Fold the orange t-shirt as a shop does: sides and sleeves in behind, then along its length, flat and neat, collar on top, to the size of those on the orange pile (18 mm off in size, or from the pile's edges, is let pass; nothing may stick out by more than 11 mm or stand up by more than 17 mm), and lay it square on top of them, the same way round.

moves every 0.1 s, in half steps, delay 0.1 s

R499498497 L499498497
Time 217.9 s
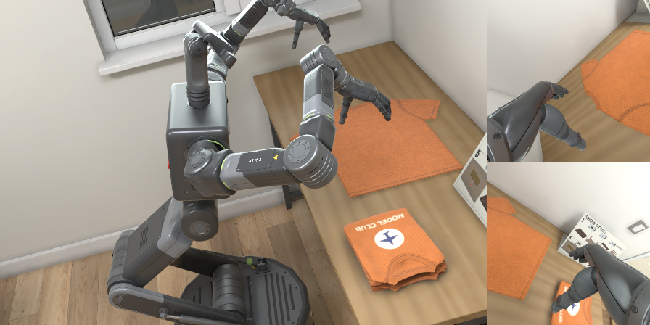C536 R544719579500600500600500504096t515488623i521606624m504606625r487607622l472604602e503693503 L521721711500600500400500496096t515512623i521394624m504394625r487393622l472396602e443723736

E490501
E465505
E432510
E402514
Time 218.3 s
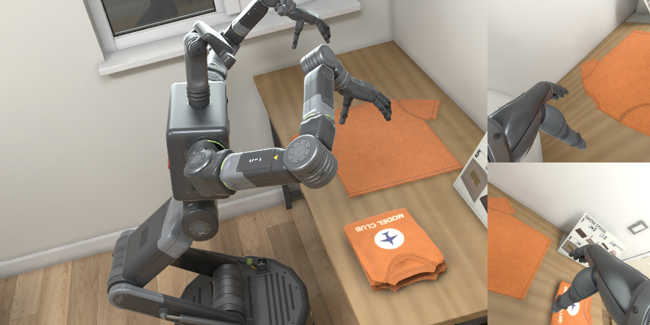C536 R544719579500600500600500504096t515488623i521606624m504606625r487607622l472604602e503693503 L521722711500600500400500495096t515512623i521394624m504394625r487393622l472396602e443723736

L497496497 E384516
E383516
E400514
E433509
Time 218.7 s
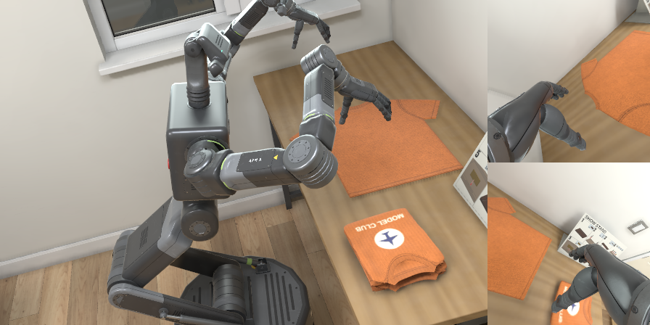C536 R544719579500600500600500504096t515488623i521606624m504606625r487607622l472604602e503693503 L521721711500600500400500496096t515512623i521394624m504394625r487393622l472396602e443723736

hold
R497498499
hold
hold
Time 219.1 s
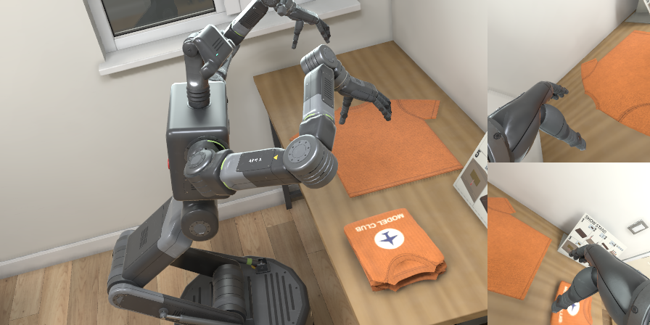C536 R544719579500600500600500504096t515488623i521606624m504606625r487607622l472604602e503693503 L521721711500600500400500496096t515512623i521394624m504394625r487393622l472396602e443723736

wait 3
L499498498
R499500496 Le492492501
L499500498e484484502
R497500499e495490498 Le475474503
Re495486498 Le473468501
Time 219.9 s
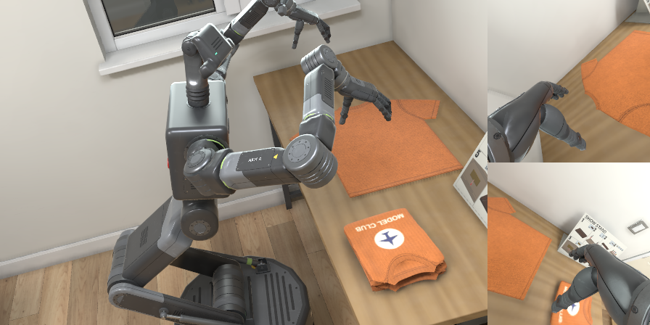C536 R544719579500600500600500505096t515488623i521606624m504606625r487607622l472604602e503692503 L521721711500600500400500496096t515512623i521394624m504394625r487393622l472396602e441721736

Re492482496 Le469462503
R499500496e490480497 Le467454502
Re492480496 Le467452502
Re490478497 Le468450501
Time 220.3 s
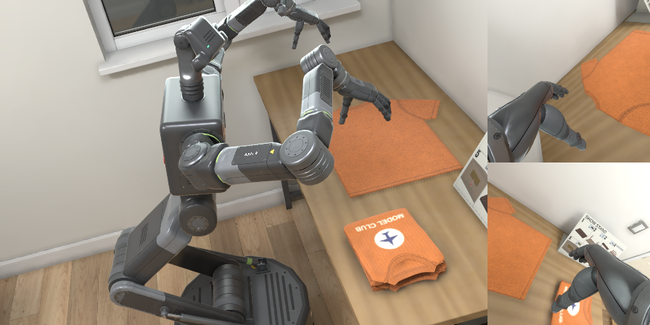C536 R544719579500600500600500505096t515488623i521606624m504606625r487607622l472604602e501689503 L521722711500600500400500495096t515512623i521394624m504394625r487393622l472396602e436714737

Re490476497 Le468450501
Re491476499 Le472450500
Re493476498 Le475450501
Re493476498 Le477450500
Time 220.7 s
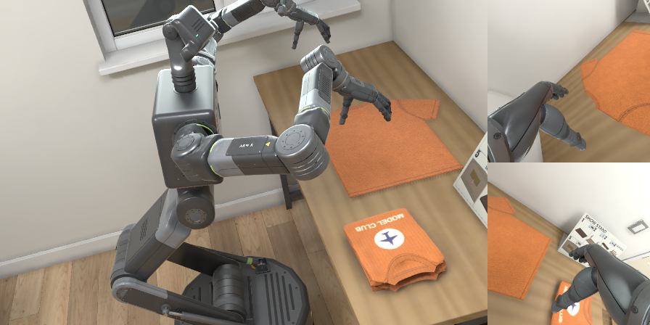C536 R544719579500600500600500505096t515488623i521606624m504606625r487607622l472604602e499684502 L521722711500600500400500496096t515512623i521394624m504394625r487393622l472396602e430704737

Re493476498 Le478450499
Re493474498 Le481452501
R499498498e493474498 Le483452500
Re494474500 Le485452499
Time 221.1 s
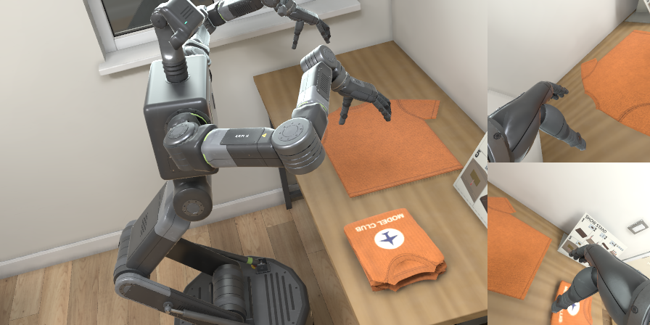C536 R544719579500600500600500505096t515488623i521606624m504606625r487607622l472604602e498679502 L521722711500600500400500495096t515512623i521394624m504394625r487393622l472396602e426694737

Re494472500 L497496499e487452500
Re496474499 Le489454500
R497498499e496476499 Le491460499
Re498482501 Le494468500
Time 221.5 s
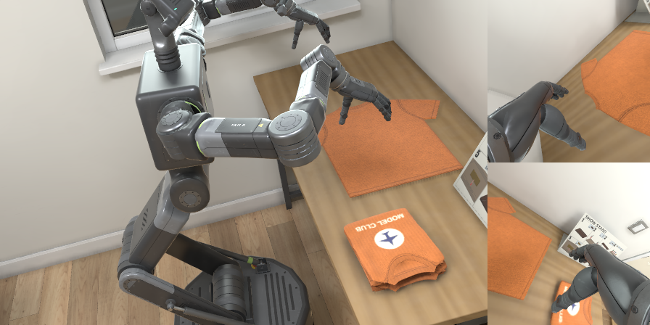C536 R544719579500600500600500505096t515488623i521606624m504606625r487607622l472604602e497674502 L521722711500600500400500496096t515512623i521394624m504394625r487393622l472396602e424685737

Re498486501 Le496478499
R499496498e498490501 L499494498e498484501
Re500494500 Le498490501
hold
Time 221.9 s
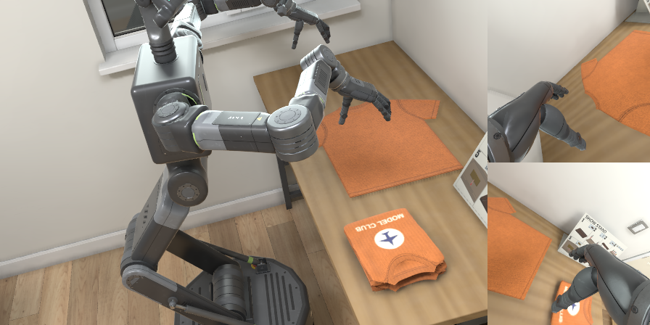C536 R544719579500600500600500505096t515488623i521606624m504606625r487607622l472604602e496671502 L521722711500600500400500495096t515512623i521394624m504394625r487393622l472396602e423680737

hold
hold
hold
E510502
E535506
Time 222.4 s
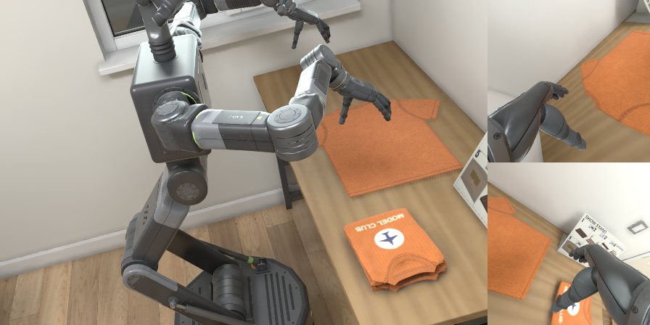C536 R544719579500600500600500505096t515488623i521606624m504606625r487607622l472604602e496670502 L521721711500600500400500495096t515512623i521394624m504394625r487393622l472396602e423680737

E569511
E598515
E614517
E610517
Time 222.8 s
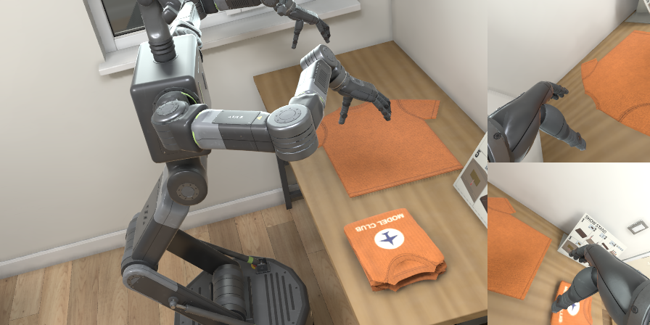C536 R544719579500600500600500505096t515488623i521606624m504606625r487607622l472604602e496670502 L521721711500600500400500495096t515512623i521394624m504394625r487393622l472396602e423680737

E588514
L498498498 E553508
hold
hold
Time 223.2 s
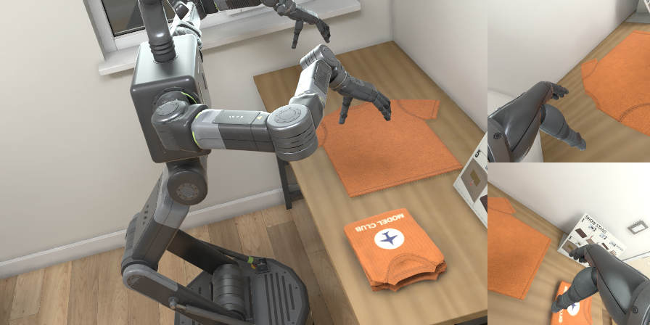C536 R544719580500600500600500505096t515488623i521606624m504606625r487607622l472604602e496670502 L521721711500600500400500495096t515512623i521394624m504394625r487393622l472396602e423680737

hold
hold
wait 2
R496508499t500503501i500497501m500497500r500497500l500498501 L493504489t500497501i500503501m500503500r500503500l500502501
R494518500500498500500t500508501i500492501m500491500r500491500l500494503 L488512479500498500500t500492501i500508501m500509500r500509500l500506503
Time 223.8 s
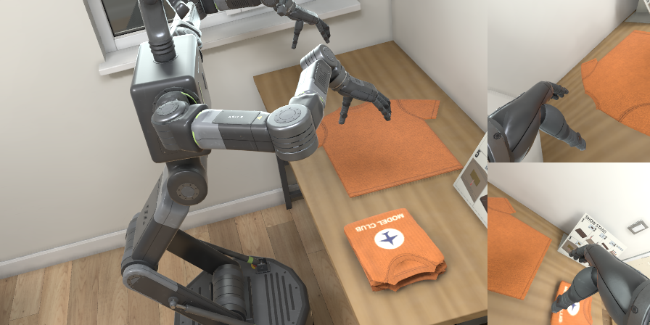C536 R544719579500600500600500504096t515488623i521606624m504606625r487607622l472604602e496670502 L521721711500600500400500495096t515512623i521394624m504394625r487393622l472396602e423680737

R493528502500496500500t500512501i500489501m500488500r500488500l500492504 L483520471500496500500t500488501i500511501m500512500r500512500l500508504
R492532504501494498500t500512500i500488500m500488500r500488500 L480524466501496498500t500488500i500512500m500512500r500512500
R492540506t500511500i500489500m500488500r500488500l501495502 L475532462500494500500t500489500i500511500m500512500r500512500l500505502
R489546507500496500500t500512500i500489500m500488500r500488500l501493503 L472538459500494500500t500488500i500511500m500512500r500512500l501507503
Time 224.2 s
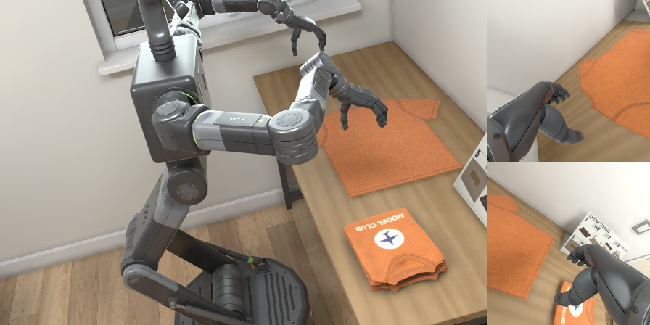C536 R543725580500600500600500507075t515502624i521591626m504592625r488592622l472596606e496673502 L517726705500600500400500493075t515498624i521409626m504408625r488408622l472404606e421679737

R489552507502494501500t500513500i500489500m500488500r500488500l500488503 L471542454500494500500t500487500i500511500m500512500r500512500l501512503
R489556507502494501500t500512500i500489500m500488500r500488500l500485502 L470548452500496500500t500488500i500511500m500512500r500511500l500515502
R489562507500494500500t500510500i500490500m500493500r500495500l500488500 L471552450500496500500t500497500i500502500m500501500r500505500l500510500
R489564509500494500500t500507499i500496499m500498499r500495500l500493499 L469558449500494500500t501485498i500507499m500504499r500504500l500506499
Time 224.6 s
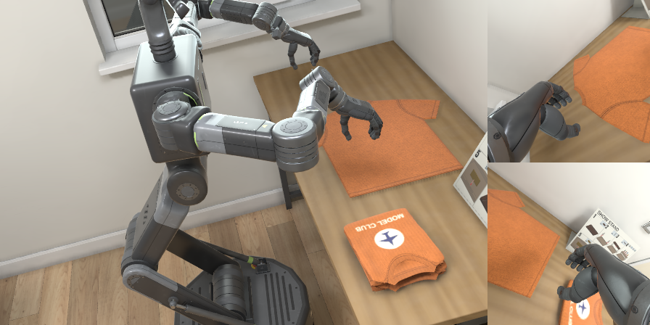C536 R541736582500600500599500511045t515517624i521577626m504577625r488577622l473580610e497678502 L512736697500600500401500489046t515484624i521422626m504423625r488422622l473419610e421679737

R489566509500494500500t500498500i500498500m500498500l500501500 L471560450500494500500t500499500i500503500m500503500l500500499
R489570507t500501500i500498500m500497500r500497500l500498500 L471564450500496500500t500496500i500504500m500503500l500501500
R489570507501496498500t501511498i500493499 L472566452500496500500t501486497i500510498m500506499
R489568507t500501500i500499500l500499500 L474566453500496500500t500502500i500499500m500501500
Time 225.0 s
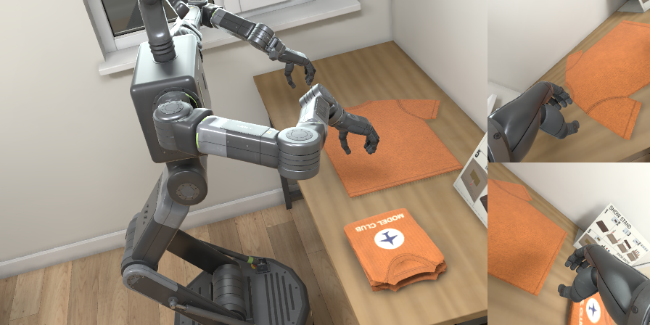C536 R539750584500600500599500514038t515520624i521573625m504574625r488573622l472577609e498686504 L506748687500600500401500486037t515478624i521427625m504425625r488425622l473422609e424684736

R490566505500496500500t500506499i500497499m500497499l500499500 L477566456i500497501l500501500
R490566505t499496501i500503501m500499500 L478566459500498500500i500495501m500498501e515564488
R492564506t500497501 L479564463e511562487
R492562506m500501501 L480562466m500499500
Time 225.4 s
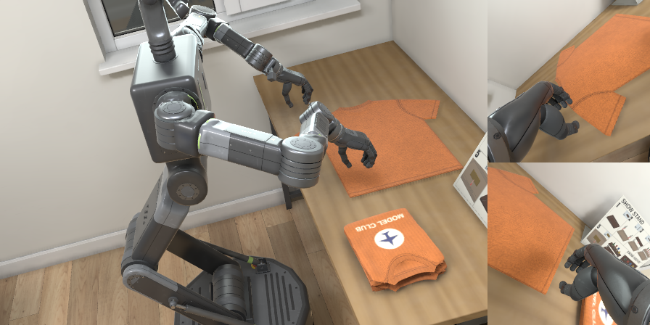C536 R537763586500600500599500516032t515524624i521571625m504571625r488573622l472575609e498693506 L502762679500600500401500484039t515480624i521426626m504426625r488425622l473423609e428694735

R492556504 L483558469
R495550502 L486554474
R495546502 L489550477
R496540501 L491544482
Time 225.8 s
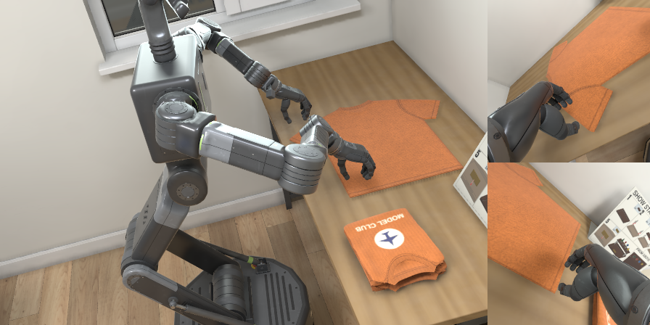C536 R536775587500600500599500516036t515522625i521572626m504572626r488573622l472575609e497700508 L499774673500600500401500484040t515481624i521426625m504425625r488425622l473423609e429705732

R496532501 L493536485
R496526501 L494528487
L496516492
R499504497
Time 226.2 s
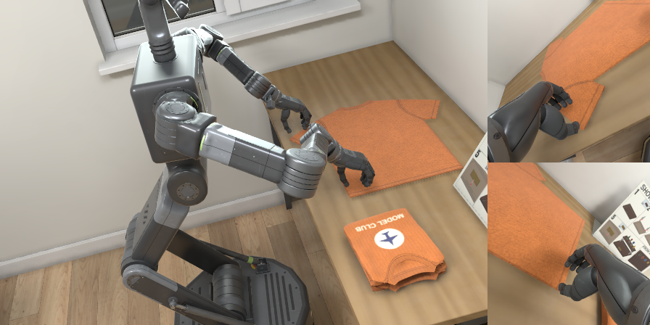C536 R535781587500600500599500516036t515521625i521572626m504572626r488573622l472575609e497705510 L498781671500600500401500484040t515481624i521426625m504425625r488425622l473423609e429711730

L499500497
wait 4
L499496497
R501496498
hold
hold
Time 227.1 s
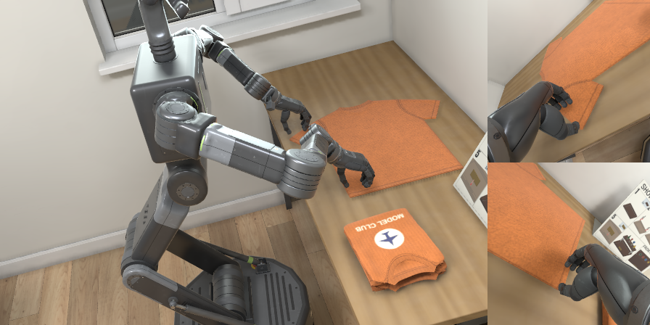C536 R535781587500600500599500516036t515521625i521572626m504572626r488573622l472575609e497705510 L498781670500600500401500484040t515481624i521426625m504425625r488425622l473423609e429712730

hold
R499504497501500498500 L500502500
R501510498 L502508501501500498500
R501518498501500496500 L502516501501500496500
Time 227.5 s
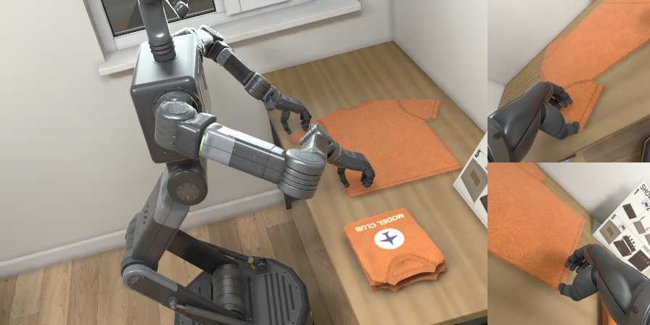C536 R535782587500600500599500516036t515521625i521572626m504572626r488573622l472575609e497705510 L498782670500600500401500484040t515481624i521426625m504425625r488425622l473423609e429712730

R500518500 L501518503
R500518500501498496500 L501516503501498496500
R500514500 L502512501
L500508500
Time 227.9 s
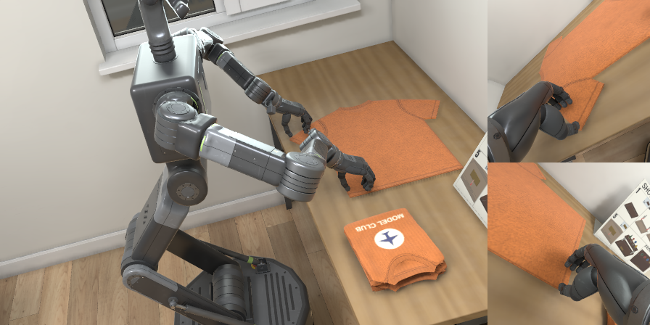C536 R536786587503600500599497517036t515521625i521572626m504572626r488573622l472575609e496707510 L498785671503600500401503483040t515481624i521426625m504425625r488425622l473423609e429714729

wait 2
L501498498
hold
R501500498 L501500498501502498500
R501504498500502500500 L501502498
R500506500 L499504497
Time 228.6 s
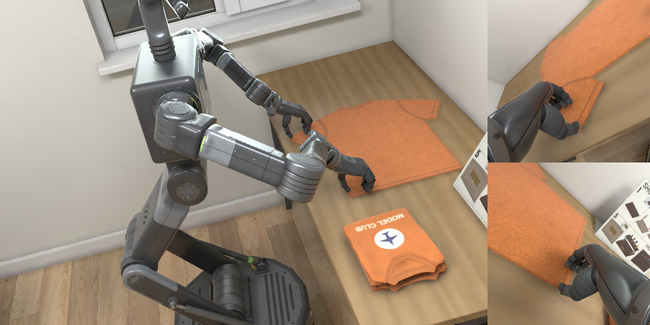C536 R536786587503600501598497517036t515521625i521572626m504572626r488573622l472575609e496708510 L499786671503600501401503483040t515481624i521426625m504425625r488425622l473423609e429714728

R500506500 L499504497
R500506500 L501506498
R501506498 L501506498
R501506498 L501504498
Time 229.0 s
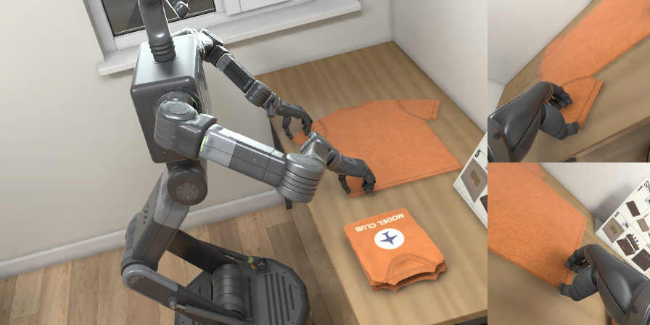C536 R536788587503600500599497516036t515521625i521572626m504572626r488573622l472575609e496709511 L499788671504600501401504484040t515481624i521426625m504425625r488425622l473423609e428715728

R499506497 L499504497
R499508497
L500504500
L500504500
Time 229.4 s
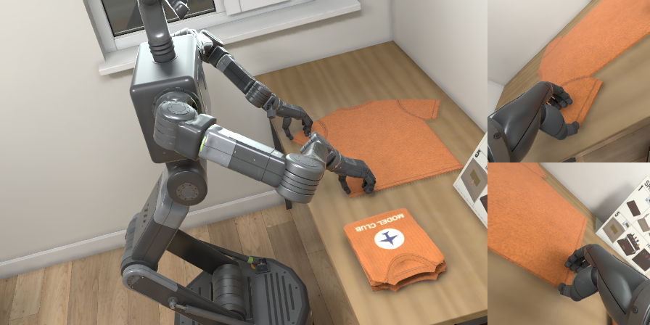C536 R536788588503600501599497516036t515521625i521572626m504572625r488573622l472575609e496709511 L498788671504600501401504484040t515480624i521426625m504425625r488425622l473423609e429716728

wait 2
R499506497499500502500m500501500 Lt500501501
R501506498499500504500i500500499 L500504500501500504500
R501506498501500504500
Rm500501500
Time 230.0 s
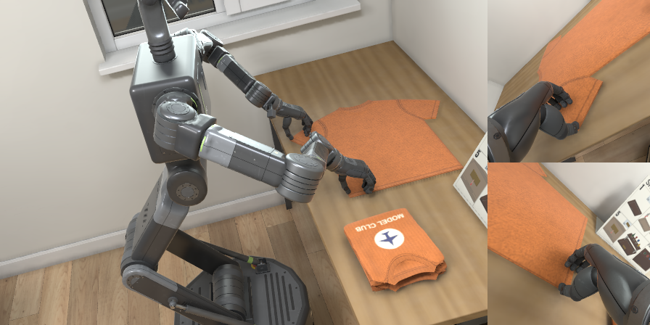C536 R536788588502600500599498516036t515521625i521572625m504572625r488573622l472575609e496709512 L498788671503600501401503484039t515480624i521426625m504425625r488425622l473423609e429716728

R499506497499500502500 L500504500
Rt500500499
Lt501501500i500499500
Ri500499501
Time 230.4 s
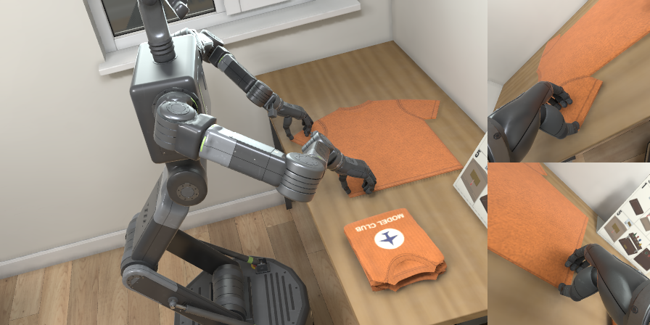C536 R536788588500600500599500516036t515521624i521573625m504572625r488573622l472575609e496709512 L499788671502600501401502484039t515480625i521426625m504425625r488425622l473423609e429716728

Rt500503500r500495500l500495500
Rt500509499i500497500m500499500
Rt501515498i500494499m500497500
Rt501511498r500498500l500498500
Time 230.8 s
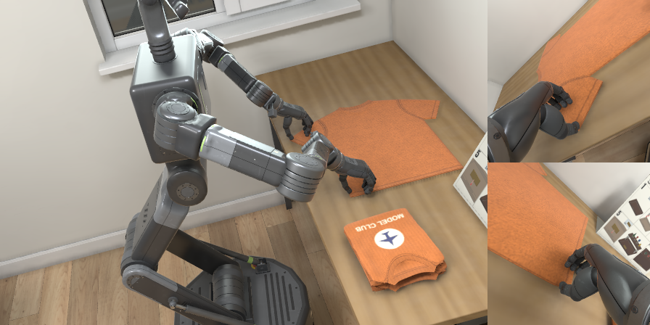C536 R536788588501600500599499516030t515527623i521571625m504572625r488569622l472571609e496709512 L499788671502600501401502484040t515481624i521426625m504426625r488425622l473423609e429716728

Rt500504500i500497500m500497500r500498500l500498500
Rt500498501r500497500l500497500
Rt499496501r500497500l500497500 L498506499500498500500
Rm500499501r500497500l500497500
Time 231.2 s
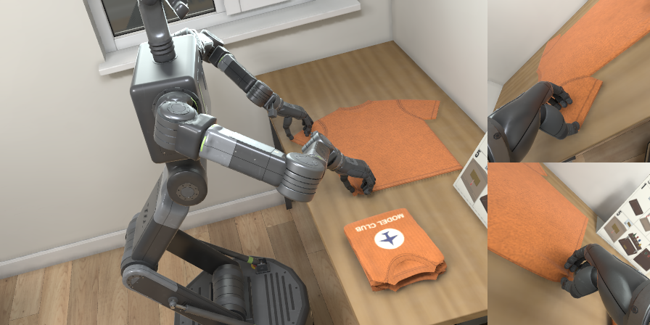C536 R536788588501600500599499516020t516533623i521568625m504568624r488566622l472568609e496709512 L499788671502600501401502484040t515481624i521426625m504426625r488425622l473423609e429716728

Rt500497501
hold
Rt500498501r500499500
Rl500499500 Lt501501500
Rm500499500
Rr500499500
Rt500505499i500497500m500498500 L500504500t500496500i500504500m500504500r500505500l500505500
R499504497t501516495i500491498m500495499 L503504499i500505500m500505500
R501506498t503528489i499484496m500492498l500499500 L504504499t500495500r500505500l500505500
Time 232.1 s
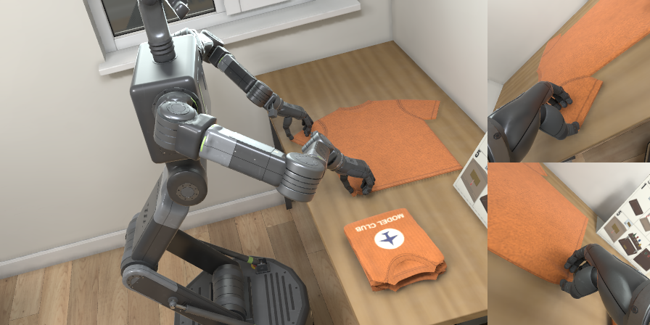C536 R536788588501600500599499516022t515530624i521567625m504567625r488562622l472565609e496709512 L499788671502600501401502483039t515481624i521426625m504426625r488426622l473424609e429716728

Rt503529486i499483494m500491497r500499500l500498500 L504504499t500496500i500505500m500505500r500505500l500505500
R501504498t502519490i500487495m500492497r500498500l500497500 L504504501t501496500i500505500m500505500r500505500l500505500
R503504499t503519490m500493498r500497500 L506504500t501496500i500505500m500505500r500505500l500505500
Ri500486495l501498500 L506504500t501495500i500505500m500505500r500505500l500505500
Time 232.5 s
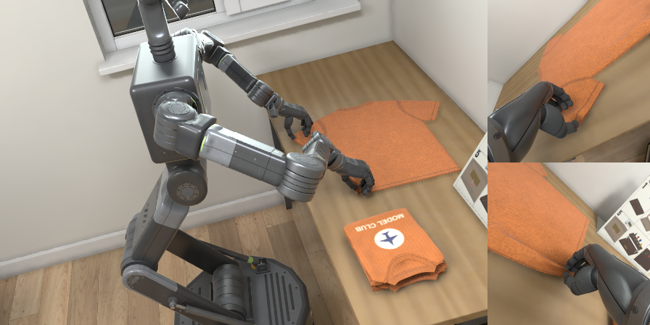C536 R536789588500600500599500516000t516545619i520560624m504561623r488561622l472563609e496709512 L500788671502600501401502483029t514477624i521433625m504433625r488433622l473431609e429716728

R504504499t502520490i499485495m501492498r500498500l501498500 L506504500t500495500i500505500m500505500r500505500l500505500
Rr500498500l500498500 L506504500t500495500i500505500m500505500r500505500l500505500
Rt502521489i499484494 L506504500t500495500i500505500m500505500r500505500l500505500
Rt502522489m500492497r500498500l500498500 L506504500t500495500i500505500m500505500r500505500l500505500
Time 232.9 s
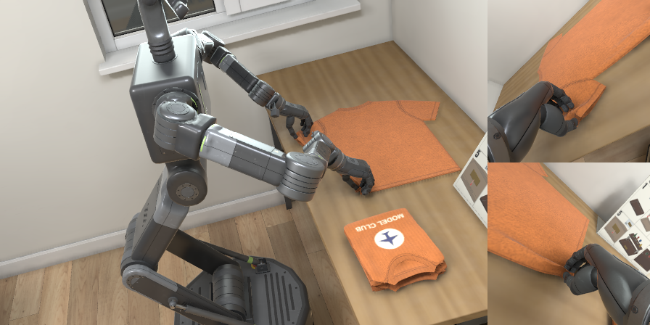C536 R537789588500600500599500516000t517545620i521560624m504560624r488558622l473560609e496709512 L501788671502600501401502483019t515473624i521439625m504439625r488439622l472438609e430716727

L506504500t501494500i500505500m500505500r500505500l500505500
Ri499483494m500491497 L504504501t501494500i500506500m500505500r500505500l500505500
Rt502523488r500499500l500499500 L502504501t500494500i500506500m500505500r500505500l500505500
R501504496i498482493r500499500 Lt500494500i500506500m500505500r500506500l500505500
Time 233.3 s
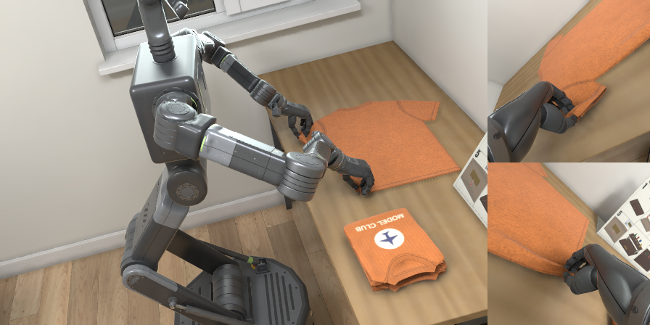C536 R537788588501600500599499516000t517545620i522560625m504560624r488556622l473558609e496709512 L502788672502600501401502483007t515467625i521445626m504444625r488446622l472444609e430717727

Rm500490496r500498500l500499500 Lt500494500i500506499m500505500r500506500l500505500
Ri498482493l500499500 Lt500493499i500506498m500506499
Rt503524487m501490496 Lm500502499
Ri500481492l500499500 Lt502479492i499513495m500505497
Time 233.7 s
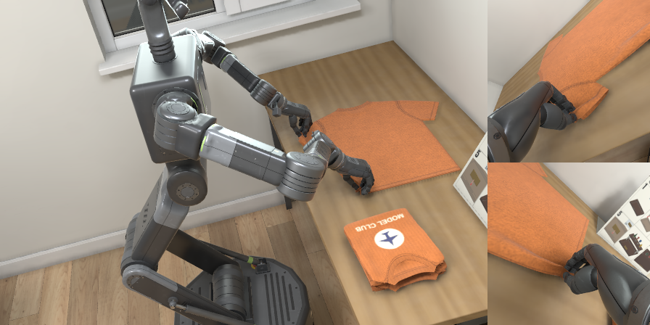C536 R537788588500600500599499516000t516545621i520560625m503559625r488555622l472557609e496709512 L502788672502600501401502483000t515463625i521449626m504449626r488453622l472450609e430717727

Lt504467484i497519491m501508495
Lt505462480i496523489m501510495
Li495522489m501510495
hold
Lt506463480
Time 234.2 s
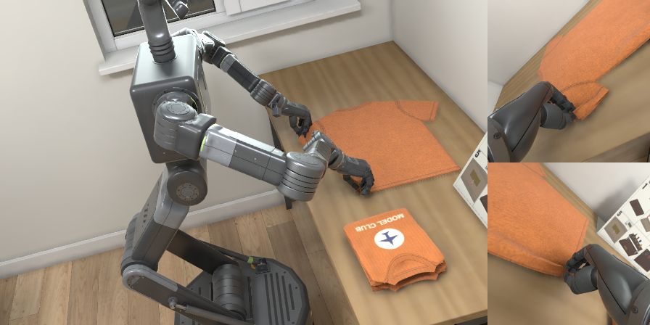C536 R537788588500600500599499516000t517545621i520560625m504559625r488554622l472556609e496709512 L502788672502600501401502483000t514460625i522450626m504450625r488453622l472451609e430717727

Lt506463480m501511495
hold
hold
hold
R501502496499500504500 L501496498499502502500
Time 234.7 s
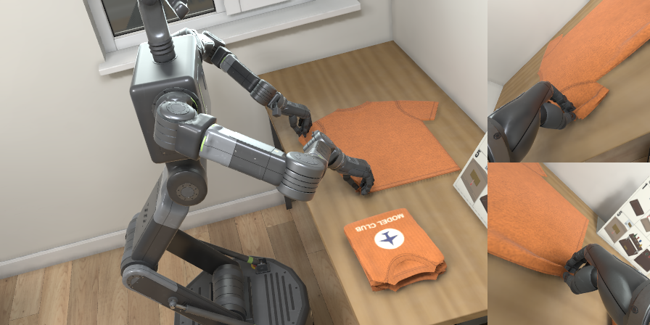C536 R537788588500600500599499516000t517545621i520560625m504559625r488554622l472556609e496709512 L502788672502600501401502483000t515460625i522450626m507450626r488453622l472451609e430717727

R501498496498500506500 L501486498499502504500
R503494497499500508500 L504472499498502506500
R503490499499500508500 L506462500498500506500
R504484499499500508500t503525487r500499500 L512456502500500506500
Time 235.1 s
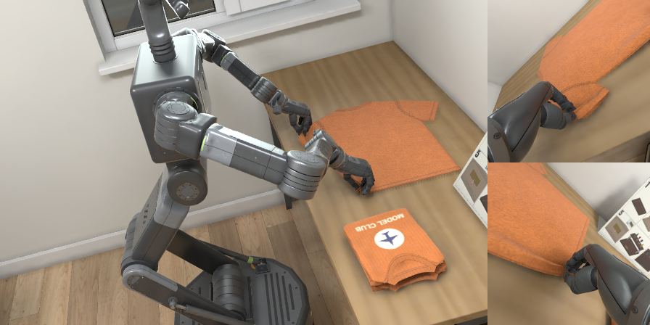C536 R537788588497600499599503516000t517545621i520560625m504559625r488554622l472556609e497708513 L502786672500600500401500484000t515460625i522450626m507450626r488453622l472451609e431715728

R504482499499500510500 L515452501500500506500
R509482499499500510500i500480492m500489495 L523448501500500506500
R511482499499500510500l500499500 L528448503500500506500
R513482500499500510500 L537450504499500508500
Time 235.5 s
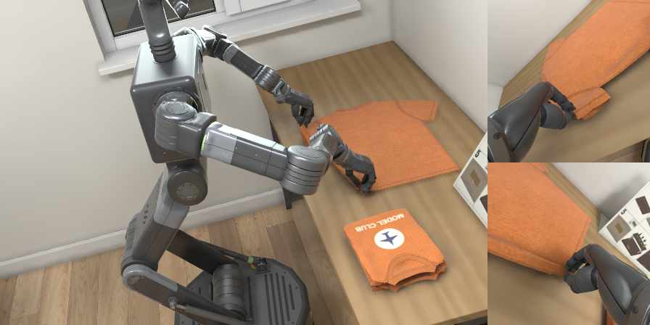C536 R538785588491600498598509516000t517545621i521560625m504559625r488553622l472556609e498705513 L505777672496600499401496484000t515460625i522450626m508450626r488453622l472451609e434712729

R512482502498500512500t502525486 L543454504499500508500
R512484502498500512500r500499500 L545458505497500508500
R513486500499500510500 L545462505498500506500
R513488500499500508500i495480492m501494498l500499500 L542470506500500506500
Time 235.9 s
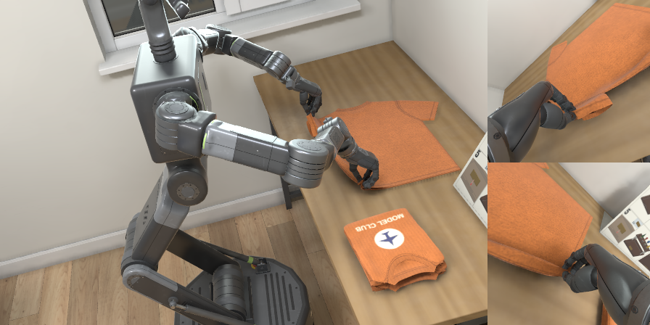C536 R540782588483599497597517516000t518547621i525560625m503554623r488553622l472555609e500702515 L513768674490600498402490484000t515460625i522450626m508450626r488453622l472451609e439711728

R510490501499500508500 L539476505501500504500
R510492501500500506500 L533482503499500504500
R507494498499500504500t503525486i499478491r500499500 L525486502
R503496497499500502500 L513492500
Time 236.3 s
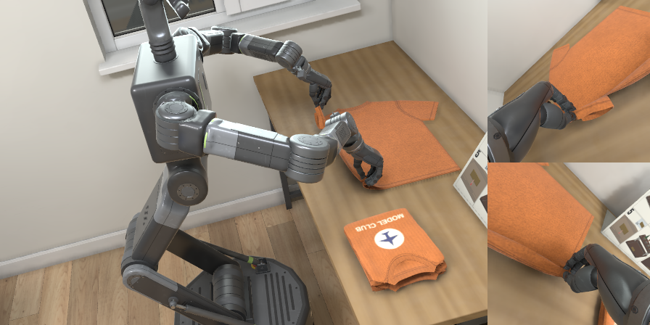C536 R543780589478597496596523516000t517547621i520560626m504553623r488552622l472554609e501700517 L521763675487599497402486484000t515460625i522450626m508450626r488453622l472451609e445712726

R501496498m501494497
Rl500499500
hold
Ri493480492m500493497
hold
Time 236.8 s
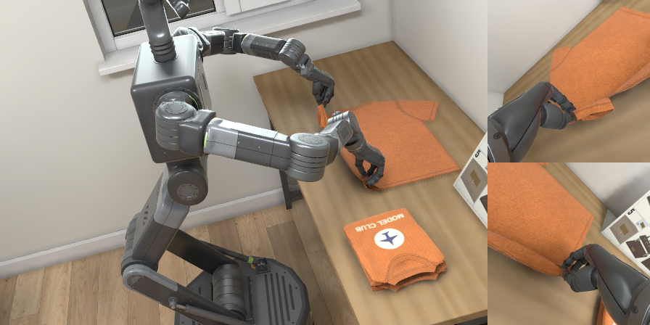C536 R544780589477597496596524516000t518548621i527559626m504554624r488552622l472553609e502700518 L523763675486599497402486484000t515460625i522450626m508450626r488453622l472451609e446712726

Rt501524486
Rt502525486i493479491r500499500 L499496497
hold
Rm501492496l500499500
Ri499477490
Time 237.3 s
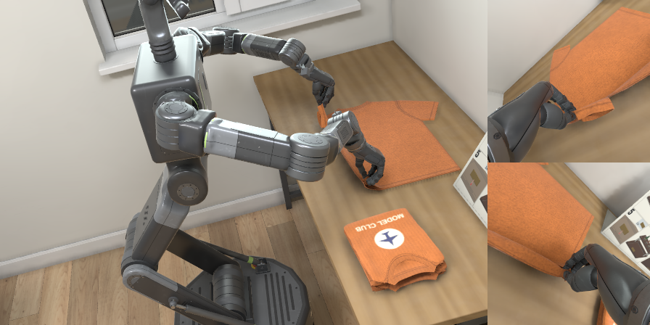C536 R544780589477597496596524516000t516548621i520560626m503553624r488551622l472553609e502700518 L523762675486599497402486484000t515460625i522450626m508450626r488453622l472451609e446712726

hold
hold
hold
hold
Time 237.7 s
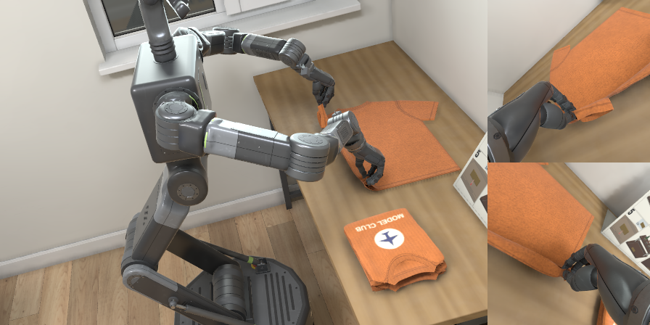C536 R544780589477597496596524516000t518549621i524560626m503553624r488551622l472552609e502700518 L523762675486599497402486484000t515460625i522450626m508450626r488453622l472451609e446712726

hold
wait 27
R500494500499500502500 L506492500501500504500
R504490501500498506500 L515484501502498507500
R508488501499498508500 L527482503500498506500
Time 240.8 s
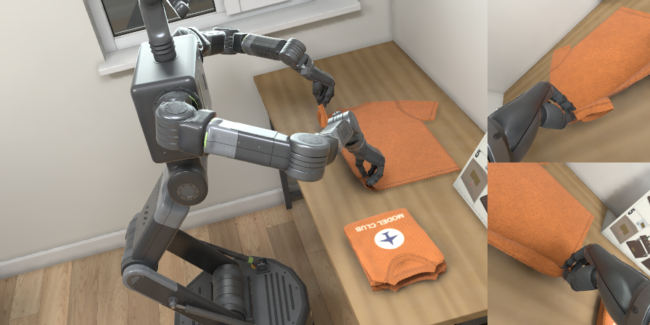C536 R544780589476597496596524516000t518549621i524560626m504553624r488551622l472552609e502700518 L523762675485599497402485484000t515460625i522450626m508450626r488453622l472451609e447712725

R510492501499500508500 L535486503500500506500e532498486
R513494500499500508500 L545490505500500506500e538500481
R515496501499500510500 L551492505500500506500
R519498500498500512500 L558496505499500508500
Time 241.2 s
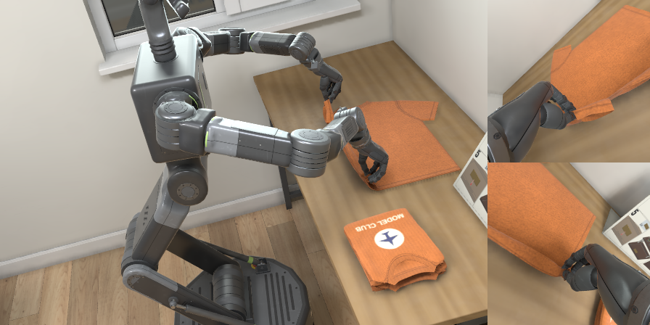C536 R546778590471595495594530516000t518549621i524560626m504553624r488551622l472552609e503698520 L530760677480598497403480483000t515460625i522450626m508450626r488453622l472451609e453712722

R518498502498500512500 L561502506499500508500
R521498501498500512500 L563508507499500508500
R518500502497500514500 L566514506499500508500
R519504500497500514500 L563520507499500510500
